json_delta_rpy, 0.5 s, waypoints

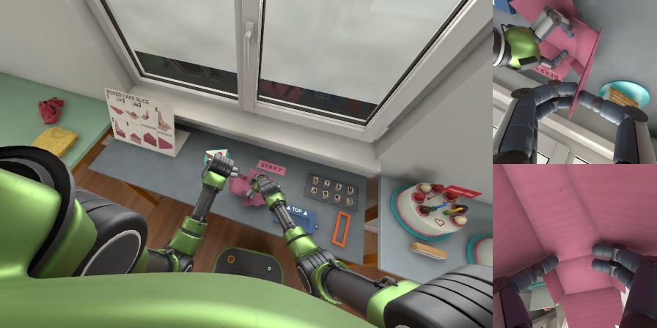R 475 90 8, 1 53 -85, -98 16 9, 44, tips 0 -31 129, 12 30 131, -12 30 130. L 475 166 155, 38 -31 -87, -1 94 -34, 0, tips 0 11 128, 12 -4 129, -12 -5 130. Base. Camera 94 14 960, 48 10 -87, 21 -98 0

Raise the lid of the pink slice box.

{"right": {"position": {"x": -3.3, "y": -0.9, "z": -9.6}, "rotation": {"roll": -0.6, "pitch": 1.8, "yaw": 0.2}, "grip": 0.43, "thumb": {"thumb_x": 0.0, "thumb_y": -10.1, "thumb_z": 3.6}, "index": {"index_x": 0.0, "index_y": 0.3, "index_z": 0.1}, "middle": {"middle_x": 0.0, "middle_y": 0.3, "middle_z": 0.1}}, "left": {"position": {"x": 1.7, "y": -67.0, "z": 30.5}, "rotation": {"roll": 0.5, "pitch": 0.1, "yaw": -0.1}, "thumb": {"thumb_x": 0.0, "thumb_y": -3.7, "thumb_z": -2.2}, "index": {"index_x": 0.0, "index_y": 1.3, "index_z": -1.2}, "middle": {"middle_x": 0.0, "middle_y": 6.2, "middle_z": -3.3}}, "base": {"forward": 0.2, "left": -0.4, "turn_left": 0.0}}
